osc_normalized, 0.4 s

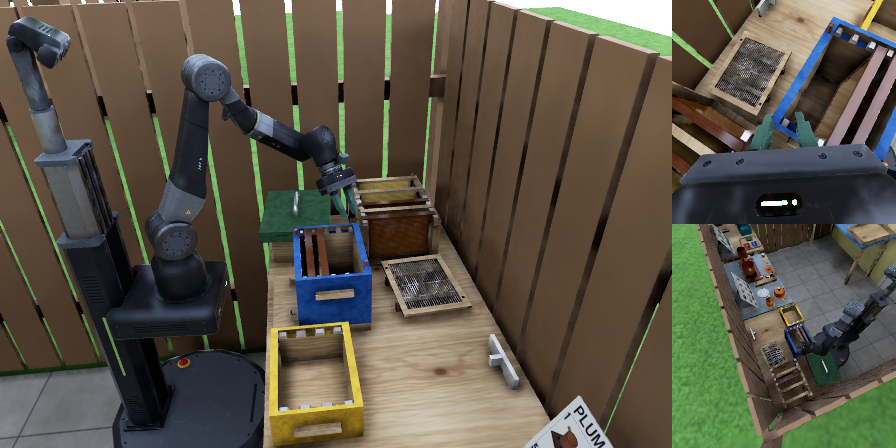R 558 80 242, 34 -45 -83, -79 -62 1, 31. Base. Camera 483 -1147 948, 3 85 -52, 100 -5 -3

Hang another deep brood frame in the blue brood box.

[0.367, 0.516, -0.004, 0.005, 0.002, 0.720, 0.41, 0.000, 0.000, 0.000]
